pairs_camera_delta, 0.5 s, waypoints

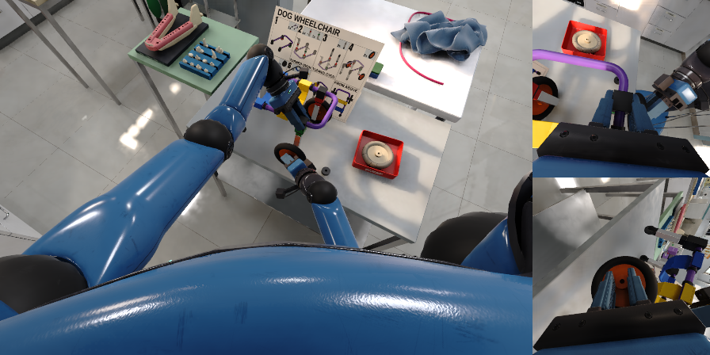R 74 -56 818, -32 -45 83, -55 -63 -55, 24. L 113 -174 762, 58 68 45, -48 73 -48, 30. Base. Camera 821, 0 -41 -91

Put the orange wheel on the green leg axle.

R: position x=+4 y=-5 z=+2 rotation rx=-0.1 ry=+0.3 rz=-0.2 grip=-24 | L: position x=-1 y=-2 z=-1 rotation rx=+0.1 ry=+0.2 rz=+0.4 grip=-30 | base forward=+0 left=+0 turn_left=+0.0
